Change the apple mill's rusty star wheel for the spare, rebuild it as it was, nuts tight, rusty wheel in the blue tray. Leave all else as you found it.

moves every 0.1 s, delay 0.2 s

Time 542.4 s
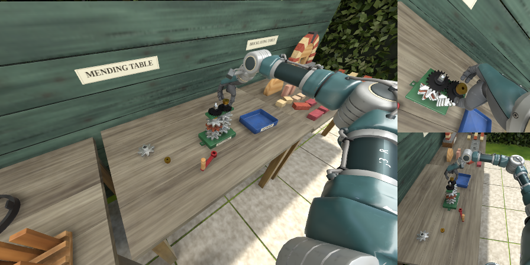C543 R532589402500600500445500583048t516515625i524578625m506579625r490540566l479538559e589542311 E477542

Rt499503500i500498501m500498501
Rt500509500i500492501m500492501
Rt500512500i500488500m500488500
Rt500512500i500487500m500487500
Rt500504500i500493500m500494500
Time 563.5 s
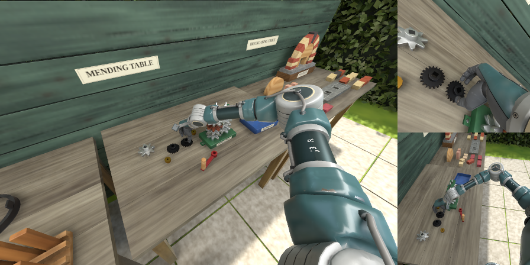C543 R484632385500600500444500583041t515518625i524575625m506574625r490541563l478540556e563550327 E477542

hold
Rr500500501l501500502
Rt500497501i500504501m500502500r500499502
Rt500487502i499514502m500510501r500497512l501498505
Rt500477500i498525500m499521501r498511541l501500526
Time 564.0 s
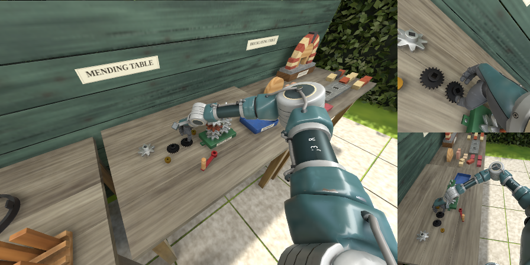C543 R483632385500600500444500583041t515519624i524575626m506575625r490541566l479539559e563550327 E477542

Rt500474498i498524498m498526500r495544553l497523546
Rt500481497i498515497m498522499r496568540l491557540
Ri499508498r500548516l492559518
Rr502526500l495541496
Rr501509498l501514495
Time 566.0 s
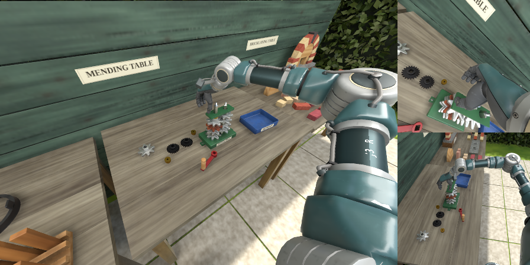C543 R512590393500600500444500583055t515513625i521583626m504584625r488585622l472587609e583538314 E477542

R532511508
R520521504e507507496
R510524502
R503521499
R500516499
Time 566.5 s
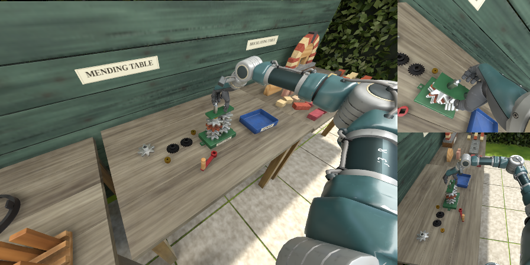C543 R526596397500600500444500583059t515509624i521584626m504584625r488585622l472587609e589542311 E477542

R499508499
hold
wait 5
Rt500506500i500495500m500495500r500494500l500494500
Rt500512500i500490500m500489500r500489500l500488500
Rt500512500i500489500m500488500r500488500l500488500
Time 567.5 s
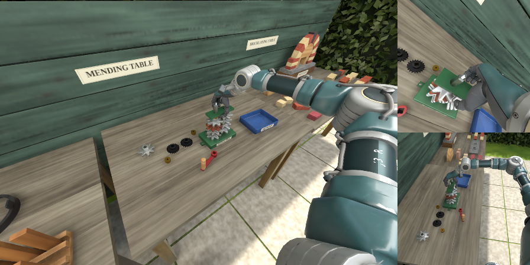C543 R526600397500600500444500583059t515509624i521584626m504584625r488585622l472586609e589544311 E477542

Rt500503500i500496500m500496500r500494500l500495500
Rt501511498i500495499m500499499l500499500
Rt502530492i500487497m500495498r500497499
Rt504545483i499478494m500490497r500494499
Ri499477494m501489497
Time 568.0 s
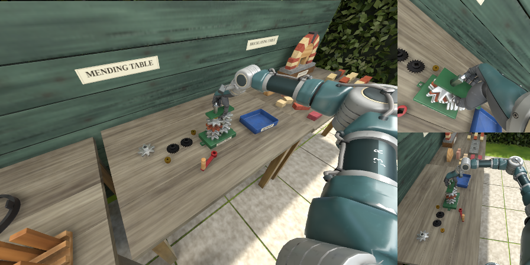C543 R526600397500600500444500583042t516518624i521575626m504576625r488575622l472575609e589544311 E477542

R499495498t504544482i499473492m501485496l500497500
R499488498t503543482r501493499l500496500
R499480498
R499476498t502542483m500486496
R499475498t502540484i500475493m500487496
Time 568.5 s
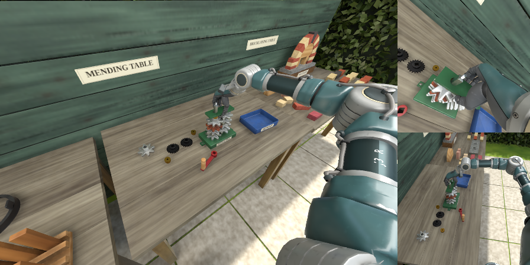C543 R526598397500600500444501583040t517520624i520575625m504575625r487574622l472572609e589543311 E477542

R499474498t501538486i500476494
R499474498t501536487i500477494m501488497
R499476498t500535488i500478494m501489497r500494499
R498476498t500534489i500479495e497491500
R498475498t500533489r500495499e496490500
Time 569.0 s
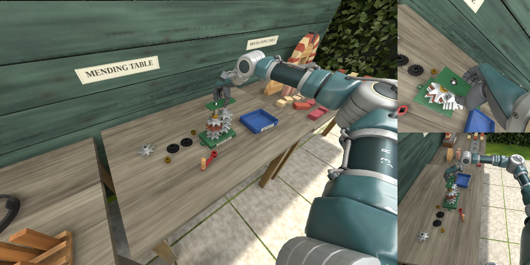C543 R526587397500600500445500583040t517520624i520575626m504575625r488574622l472571609e589540311 E477542

R491472495i500480495e494488501
R479472491t499533489
R465477486
R454488483
R449501481t500534489
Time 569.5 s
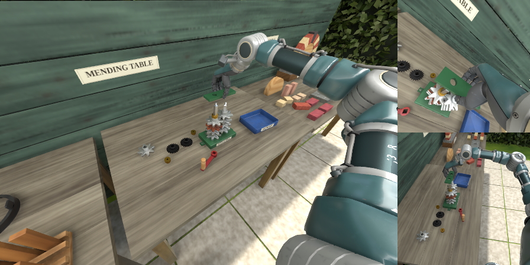C543 R520574395500600500444500583040t516520624i521575626m504575625r487574622l472571609e585534312 E477542

R449513481e480494511
R453523482e480496511
R456529483e479500512
R460535485e479504513
R464540487e479507513
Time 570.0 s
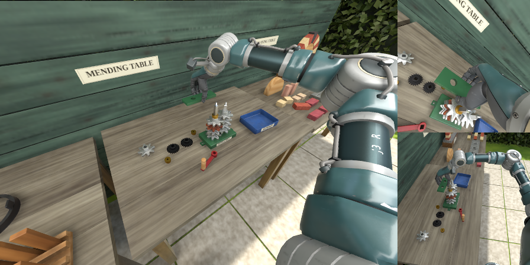C543 R496580387501600500445500583040t515519624i521575625m504575625r487575622l472571609e575531317 E477542

R470545488e480511513
R474547489e481514512
R479549491e482517512
R483551493e484520511
R487553495e485522510
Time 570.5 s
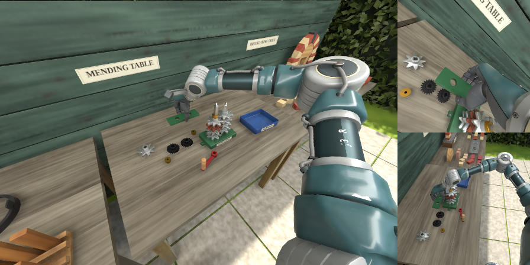C543 R480602381501600500444501583040t515519624i521575625m504575625r487575622l472571609e565537324 E477542

R491553496e486524509
R494546497e486523508
R497537497e489520506
R498525498e495515503
R499516498e496509502
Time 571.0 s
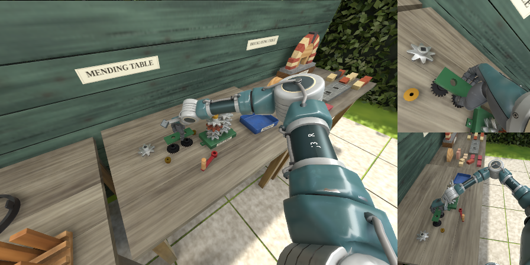C543 R475629379501600500444501583040t515519624i521575625m504575625r487575622l472571609e558548328 E477542

R499510498
R500508499t501535489i499480495r501494498
R500505499
hold
hold
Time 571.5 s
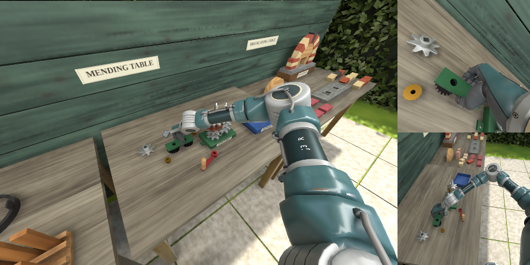C543 R475637380500600500444500583040t515519624i521575625m504575625r488575622l472571609e557551329 E477542

R500502498t500527493i500484497m500491498r501496499
Rt500509498i500495499m500497499r500499500
Rt500499500i500501500m500501500r500501500l500501500
Rt500499500i500501500r500501500l500502500
Rt500499500i500502500m500502500r500502500l500503500
R500499498t500499500i500502500m500502500r500503500l500503500
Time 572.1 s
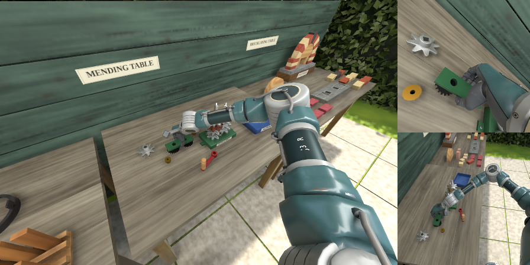C543 R475637380500600500444500583044t515517624i521577625m504576625r488576621l472572609e557551329 E477542

R500490499t500494500i500506500m500506500r500506500l500507500
R500479499t500493500i500506500m500506500l501508500
R500475499t500496500i500504500m500504500r500503500l501507500
R499477498i500499500m501500500l500505500
R499486498t500501500m500499500
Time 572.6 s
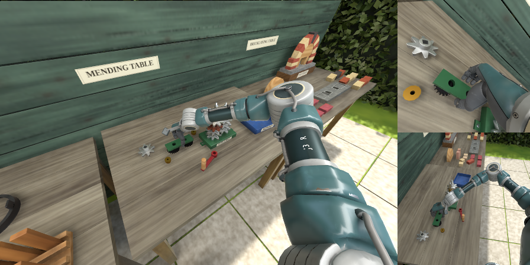C543 R475631380500600500444500583057t515511624i521583625m504583625r488582621l473581609e558549328 E477542

hold
Rm500499500
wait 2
Rt500498501i500504501m500495498r500499500
Rt500490501i498512501m500482489r500485495l501493500
Rt500482500i496519499m501469472r501468480l504472493
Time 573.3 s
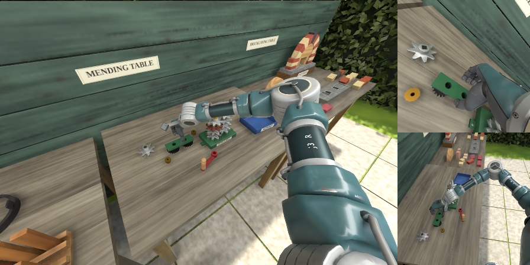C543 R475628380500600500444500583055t515511624i521582626m504580625r488582621l472584609e559547328 E477542

Rt500480498i495519497m502469461r502462458l507457473
Rt500486497m502482463r502475455l505466458
Rt500493498l502485461
Rr501499489l500498477
Rm500500497
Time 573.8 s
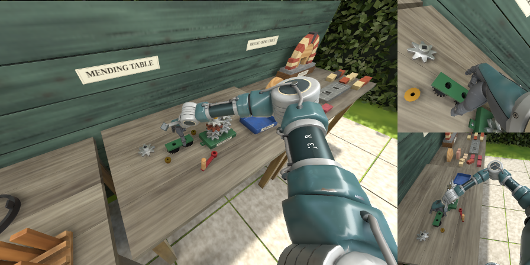C543 R475628380500600500444500583070t515489623i516605624m506544577r490540572l479538569e559547328 E477542

Rr500500496l501500497
hold
hold
hold
hold
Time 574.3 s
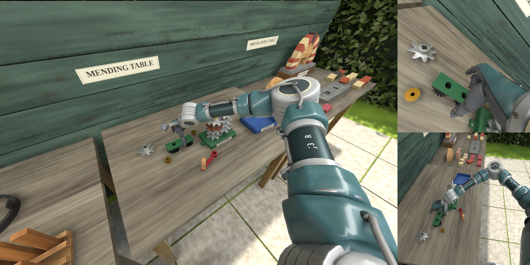C543 R475628380500600500444500583071t515488623i515605624m506544575r490540567l479539560e559547328 E477542

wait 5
R502490500500502501500t500510502i499489502
R506479501500503502500t500516502i499484502e509491496
R513465503500506503500t500516501i500484501e517484492
R520457505499508504500t500512500i500488500e523483489
R527453507499511505500t500511500i500489500e527486487
R531455509499512506500t500507500i500489500e529488485
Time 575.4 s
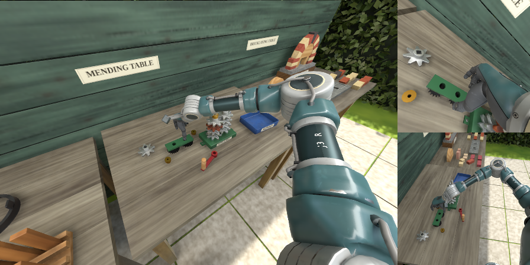C543 R480616381496600500451498587045t515506624i515587625m506544575r490540567l479539560e565542325 E477542

R534456510499514507500t501513499i501490499m500500499r500501498l500501499e531491483
R535458510499515508500t500501500i500499500m501500500r500500499e529493483
R535462510499516508500t500503500i500499500m501500500
R535465510499517508500t500507499i500491499m500500499
R536468511499517509500t502523495i503475494m500500497r500501498l500500498
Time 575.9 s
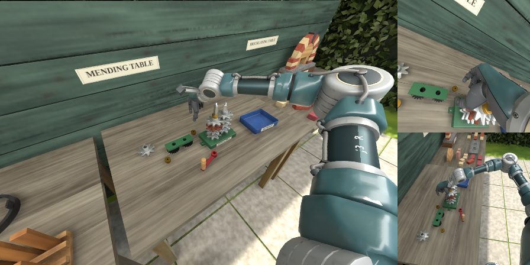C543 R496594387483599501475495597030t515515624i515577625m507544574r490540566l479539559e580537316 E477542

R537471511499517509500t500502500i500499500m499500500r500500501l500500501
R540475512499517508500t499493501i499510502r500500501e519500485
R543478512499517508500m500500502
R545486513499516508500
R545497513499515507500
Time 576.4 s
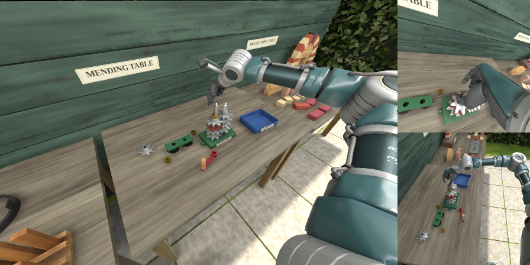C543 R516580394469595506506495600024t515519624i515574625m506544574r490540566l479539560e591537308 E477542

R539514512500513506500i500501500
R532529510500512506500
R523542506499511505500
R514546503500510504500e504511498
R505540501500507503500
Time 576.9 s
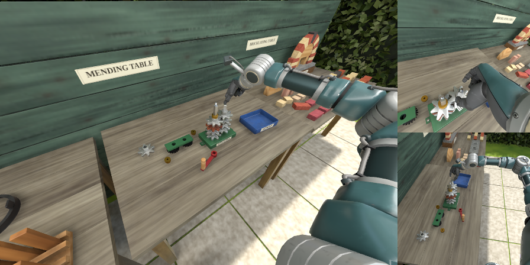C543 R534589400460591513529499596027t515517624i515576626m506544574r490540566l479539560e597545303 E477542

R499529500500505503500
R494518501
R491511501
R493504501
hold
